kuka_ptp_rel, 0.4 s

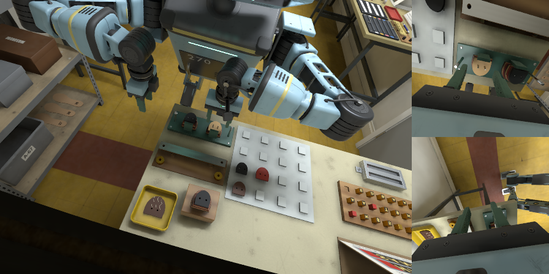R joints 135 46 -90 132 -78 91 -4, 374 -168 110, 0 0 -100, -100 0 0, 46. L joints 129 29 -88 131 97 -91 102, 345 85 84, 0 2 -100, -1 -100 -2, 59. Torso joints 327. Base. Camera 794 61 650, -55 0 -84, -23 96 15

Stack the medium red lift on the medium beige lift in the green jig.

R: PTP_REL {A1 0.30, A2 0.06, A3 0.23, A4 0.03, A5 0.33, A6 0.17, A7 0.01}
L: PTP_REL {A1 0.30, A2 11.08, A3 0.72, A4 -1.19, A5 0.53, A6 -1.96, A7 -12.11}
SET_torso({t1 -2.1})
